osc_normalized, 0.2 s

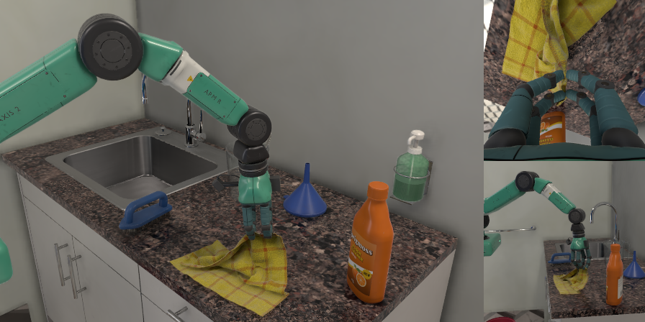R 624 -241 94, 8 -8 -99, 75 67 0, 0, tips 18 -6 145, 18 10 145, -18 9 146, -18 -5 143. Camera 8 -855 636, 62 68 -39, 74 -67 1

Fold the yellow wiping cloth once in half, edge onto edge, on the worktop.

[0.080, 0.079, 0.023, -0.015, -0.014, 0.144, 1.00, 0.000, 0.000, 0.000, 0.000, 0.000, 0.000, 0.000, 0.000, 0.000, 0.000, 0.000, 0.000]
